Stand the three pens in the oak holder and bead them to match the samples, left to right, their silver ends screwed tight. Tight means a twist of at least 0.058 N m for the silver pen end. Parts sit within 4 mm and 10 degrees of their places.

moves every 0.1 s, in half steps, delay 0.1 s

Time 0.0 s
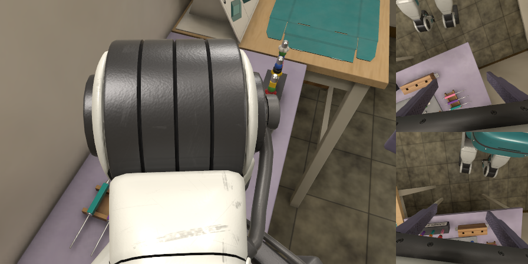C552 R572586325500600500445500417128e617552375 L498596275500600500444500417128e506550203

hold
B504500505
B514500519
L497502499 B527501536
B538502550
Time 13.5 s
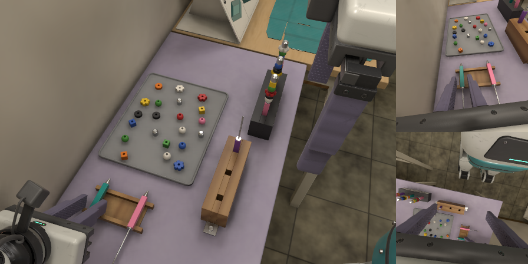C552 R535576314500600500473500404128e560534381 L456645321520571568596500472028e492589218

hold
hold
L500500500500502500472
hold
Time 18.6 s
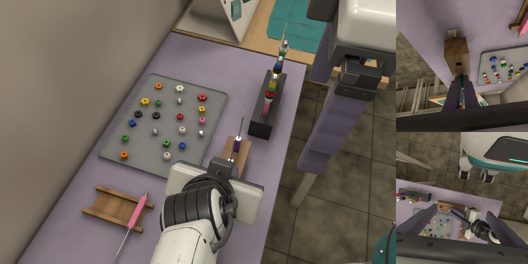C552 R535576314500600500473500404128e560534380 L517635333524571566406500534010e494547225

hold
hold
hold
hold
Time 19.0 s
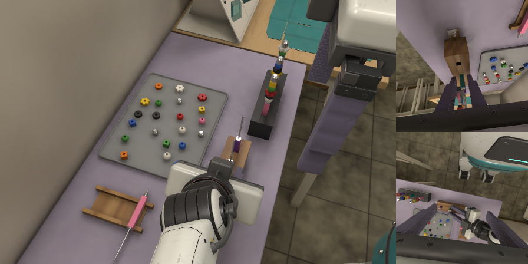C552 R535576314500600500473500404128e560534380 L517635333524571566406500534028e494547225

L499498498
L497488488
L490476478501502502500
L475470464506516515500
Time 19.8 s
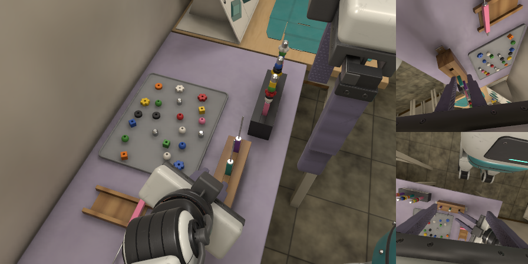C552 R535576314500600500473500404128e560534381 L508629322524571566425470559028e491550210

L453514480527574571500
L455512482524574570500
L458510483524576570500
L458512483525576572500
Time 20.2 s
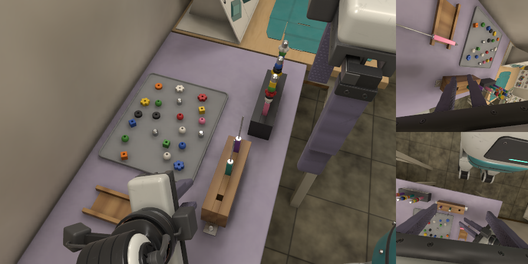C552 R535576314500600500473500404128e560534381 L498632318524571566493433574028e489566201

L458512483527574571500
L458510483527574571500
L457512481525576572500
L455512482525576572500
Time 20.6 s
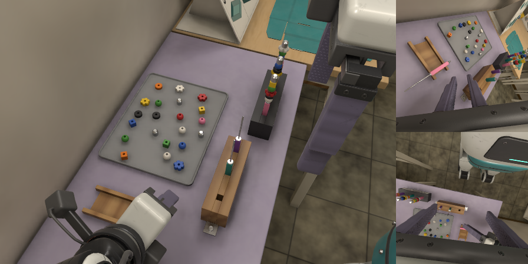C552 R535576314500600500473500404128e560534381 L488634314523571567566438543028e490576197

L453512482524574570500
L453512480524572568500
L453512480523568564500
L460512484518550547500
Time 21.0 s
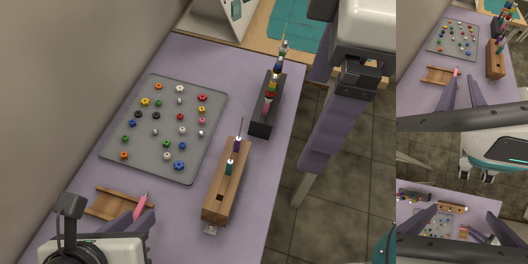C552 R535576314500600500473500404128e560534381 L478637310523571567597480487028e491584196

L472508489510528528500
L486504494504512513500
hold
hold
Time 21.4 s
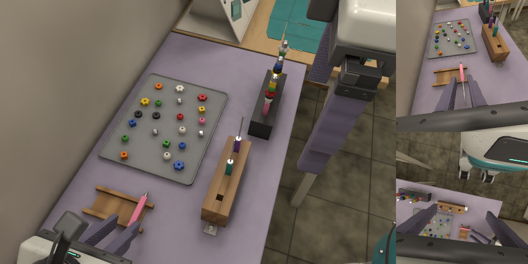C552 R535576314500600500473500404128e560534381 L473638308523571567594500467028e492587196

L501500502500500500500
hold
hold
L502508506
L506516515
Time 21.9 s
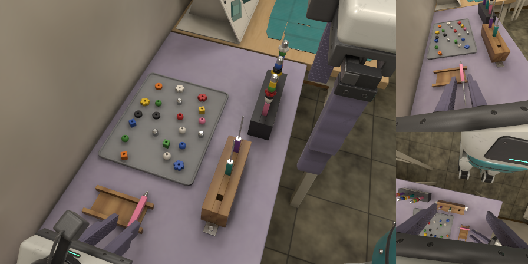C552 R535576314500600500473500404128e560534381 L473638308523571567594500467028e492587196

L509526524
L511530530
L509528524
L504518515
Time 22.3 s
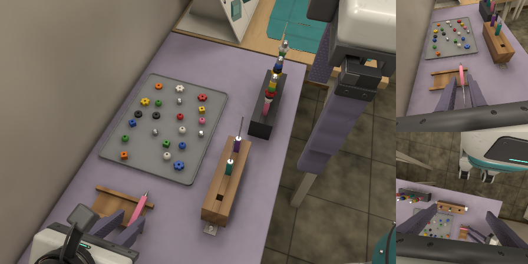C552 R535576314500600500473500404128e560534381 L475643313523571567594500467028e492589200

L502508508
hold
hold
L500500500500502500472
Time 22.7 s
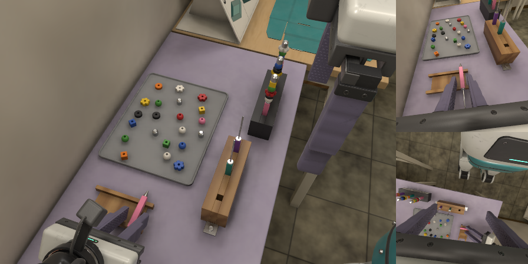C552 R535576314500600500473500404128e560534380 L475646315523571567594500467028e492591202

hold
L500500500500500500500
hold
hold
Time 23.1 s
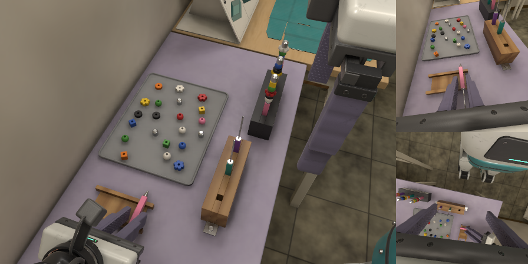C552 R535576314500600500473500404128e560534381 L475646315524571567594500466010e492591202

hold
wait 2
L500484500
L504466501
L526444503e492464488
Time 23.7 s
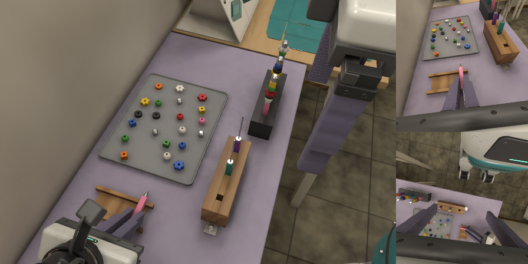C552 R535576314500600500473500404128e560534380 L475645315524571567594500467010e492590202

L548430507
L567432508
L578442511498496494500
L565460508491474476500
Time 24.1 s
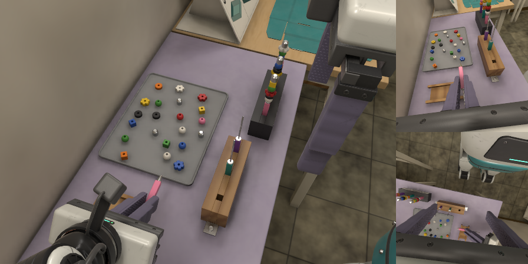C552 R535576314500600500473500404128e560534381 L485631316523571567594500467010e490582199

L543478506484452453500
L528488504480438437500
L524492504479432433500
L522492504476428432500
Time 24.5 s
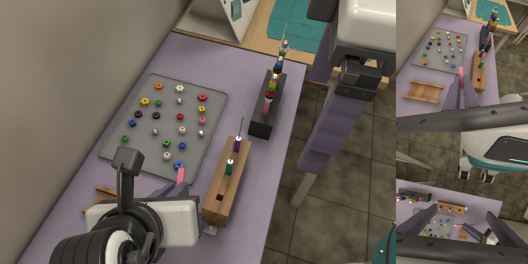C552 R535576314500600500473500404128e560534381 L496625318524571567595469500010e490576198

L520494503476428432500e497464505
L520494503476430432500e499464504
L520494503476428432500
L519496501474428432500
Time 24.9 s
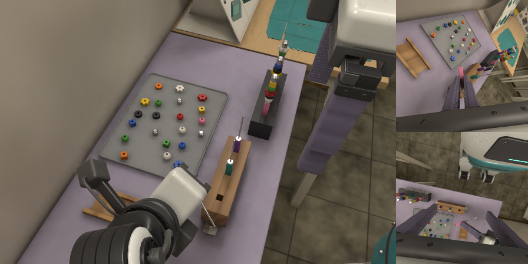C552 R535576314500600500473500404128e560534380 L500624318524570567553433551010e489569198

L519496501474430432500
L518494503476428432500
L520494503476428432500
L521496502474430432500
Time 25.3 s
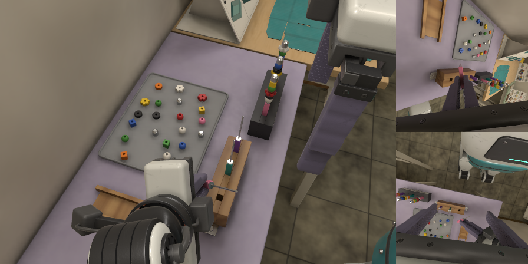C552 R535576314500600500473500404128e560534381 L504623319524571567481436574010e490562200

L522496504474430432500
L522496504477430434500
L521498502478436440500
L521498500483454455500
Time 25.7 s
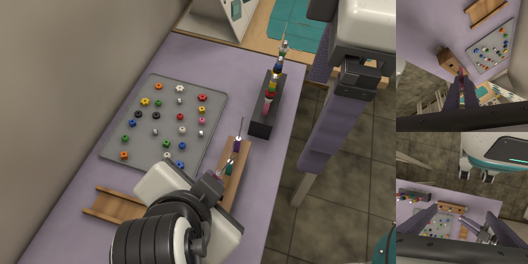C552 R535576314500600500473500404128e560534381 L509622320524571567420475555010e491552203

L517498501490472474500
L509498502495488489500
hold
L500500500
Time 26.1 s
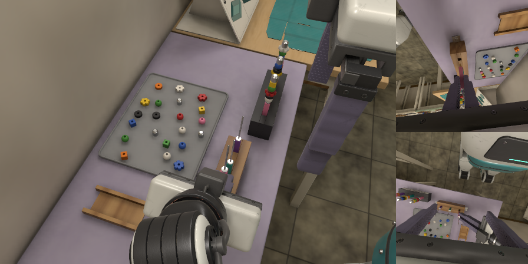C552 R535576314500600500473500404128e560534381 L513621320524571566406500534010e492546205

hold
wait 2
L502500499
hold
hold
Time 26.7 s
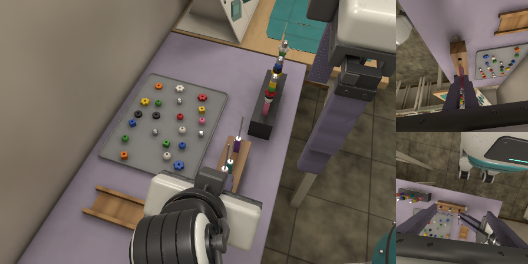C552 R535576314500600500473500404128e560534381 L513621320524571566406500535010e492546205

hold
L498514501
L498530501
L498536501499498498500
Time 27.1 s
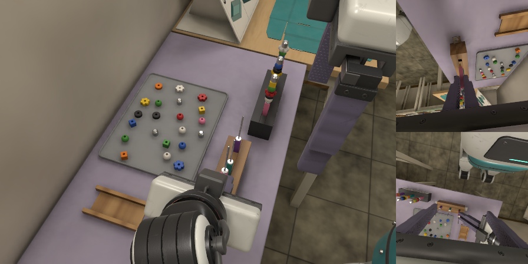C552 R535576314500600500473500404128e560534381 L513624320524571566406500535010e492547205

L500532500
L500532500
L500532500
L501534502
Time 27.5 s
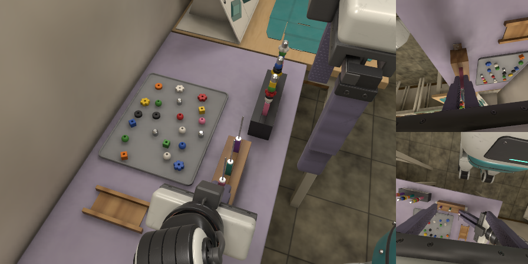C552 R535576314500600500473500404128e560534381 L513631320524571566406500534010e491550207

L500530500
L500516500
hold
L500500500
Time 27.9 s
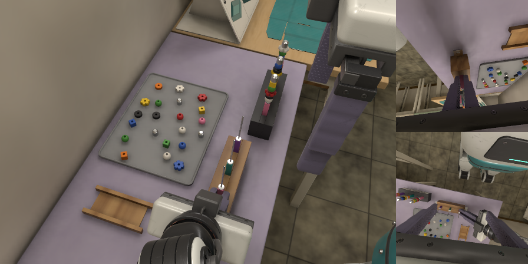C552 R535576314500600500473500404128e560534381 L513636320524571566406501534010e490553209

hold
R498502501500500500460 L500500500500500500518
R492512509500500500460e510500507
R485526521500502500460e519502515 L500498500
R474546539500504500500e520522526 L498490492
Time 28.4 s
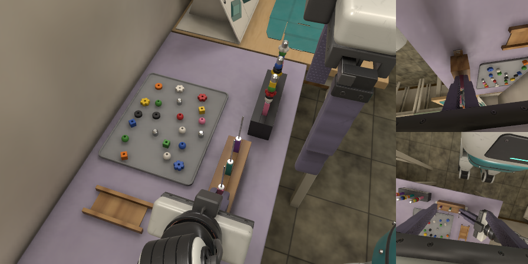C552 R534577315500600500473500404128e560534381 L513636320524571566406500534010e490553209

R461566553500506500500e516544533 L492480479
R455576559500506500460e514552533 L485466463
R453576559501508502460 L482454451
R453576561501508502460 L485464456
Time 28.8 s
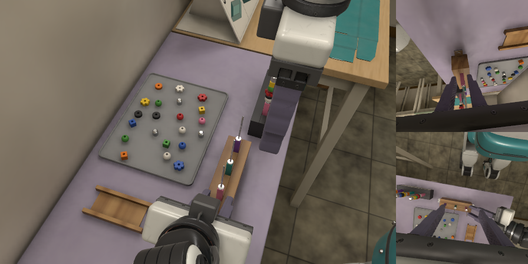C552 R528588324501600499470500405088e564542388 L511633317524571566406500534028e491551203

R453578561502508501460 L491480469
R451578562502508501468 L494492485
R453576561501508502500
R453576561501508502500e512530511
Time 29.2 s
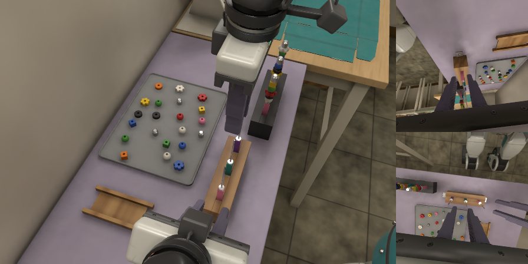C552 R516608339501600500463500407025e567553392 L508626308524571566406500534028e492550193

R453578561501508502500
R451578562501508502500
R451576562501508502500
R453574559501506502500
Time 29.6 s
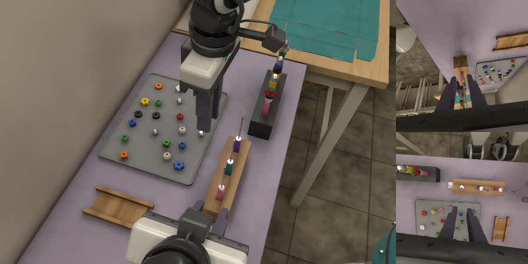C552 R506625352501600499458500409025e568560394 L508626308524571566406500534028e492550193

R456570556502506501500
R467554543
R476534526
R487514512
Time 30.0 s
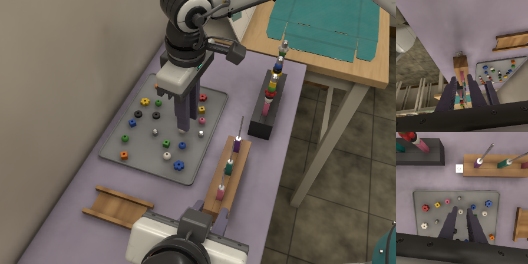C552 R497640364501600500454501411025e565567394 L508626308524571566406500534028e492550194

hold
hold
hold
R500500500
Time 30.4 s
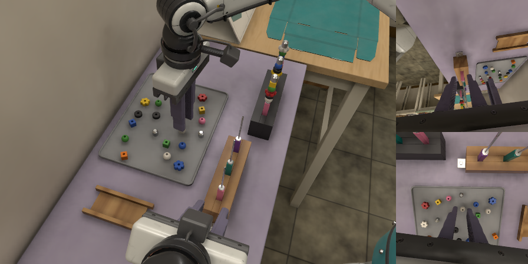C552 R496642366500600500454500411025e565567393 L508626308524571566406500534028e492550194

R500502500
R498516499
R497530497
R498534499
R498530499
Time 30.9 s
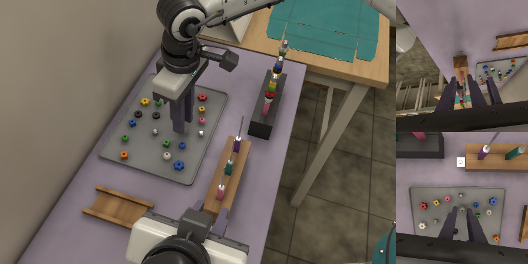C552 R495645366500600500454501411025e564569393 L508626308524571566406500534028e492550194

R500518500
R500506500
hold
R499498498498502501475
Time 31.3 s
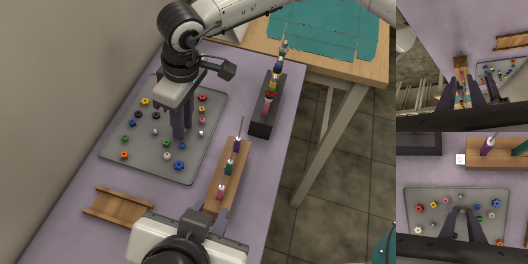C552 R495650366500600500454501411025e564570393 L508626308524571566406500534028e492550194

hold
R500500500500500500500
hold
hold
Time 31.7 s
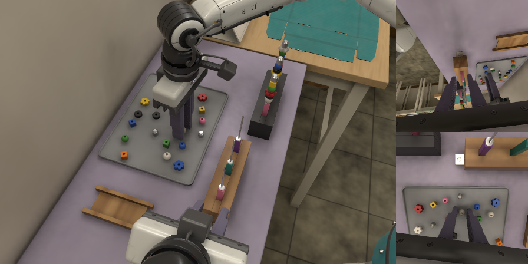C552 R495650365500600500454500411025e564571393 L508626308524571566406500534028e492550194

hold
hold
hold
R500484500
R503464495
